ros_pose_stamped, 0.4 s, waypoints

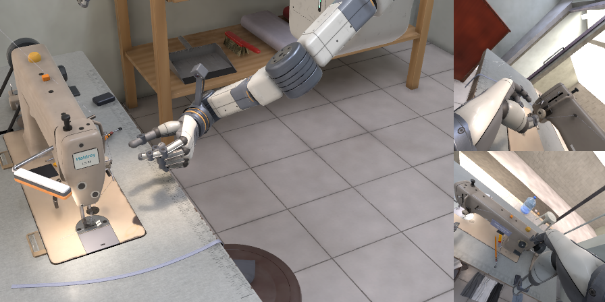R 522 -99 1078, 0 0 -100, 100 0 0, 96, tips 15 -12 123, 21 106 124, 4 106 125, -13 107 122, -28 104 102. L 575 174 876, 100 1 -1, 1 -100 -3, 19, tips 15 -23 124, 15 -71 125, 6 -43 74, -10 -40 65, -22 -39 59. Camera 868 1144 1559, -36 -74 -57, -90 45 -1
right_pose: {position: {x: 0.5215, y: -0.0994, z: 1.0783}, orientation: {x: -0.707, y: -0.707, z: 0.000, w: 0.000}}
right_gripper: {position: 0.0960}
right_thumb: {thumb_x: 0.0149, thumb_y: -0.0120, thumb_z: 0.1231}
right_index: {index_x: 0.0211, index_y: 0.1056, index_z: 0.1242}
right_middle: {middle_x: 0.0039, middle_y: 0.1063, middle_z: 0.1253}
right_ring: {ring_x: -0.0126, ring_y: 0.1067, ring_z: 0.1216}
right_little: {little_x: -0.0282, little_y: 0.1043, little_z: 0.1022}
left_pose: {position: {x: 0.5749, y: 0.1738, z: 0.8762}, orientation: {x: -0.710, y: 0.007, z: -0.704, w: 0.014}}
left_gripper: {position: 0.0188}
left_thumb: {thumb_x: 0.0151, thumb_y: -0.0232, thumb_z: 0.1242}
left_index: {index_x: 0.0151, index_y: -0.0706, index_z: 0.1251}
left_middle: {middle_x: 0.0063, middle_y: -0.0432, middle_z: 0.0737}
left_ring: {ring_x: -0.0096, ring_y: -0.0400, ring_z: 0.0655}
left_little: {little_x: -0.0215, little_y: -0.0394, little_z: 0.0591}

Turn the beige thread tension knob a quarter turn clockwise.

right_pose: {position: {x: 0.5216, y: -0.0993, z: 1.0782}, orientation: {x: -0.707, y: -0.707, z: 0.000, w: 0.000}}
left_pose: {position: {x: 0.5649, y: 0.1734, z: 0.8803}, orientation: {x: -0.707, y: 0.010, z: -0.706, w: 0.017}}
left_gripper: {position: 0.0189}
left_thumb: {thumb_x: 0.0149, thumb_y: -0.0229, thumb_z: 0.1242}
left_index: {index_x: 0.0150, index_y: -0.0703, index_z: 0.1251}
left_middle: {middle_x: 0.0062, middle_y: -0.0427, middle_z: 0.0731}
left_ring: {ring_x: -0.0094, ring_y: -0.0403, ring_z: 0.0655}
left_little: {little_x: -0.0214, little_y: -0.0394, little_z: 0.0587}
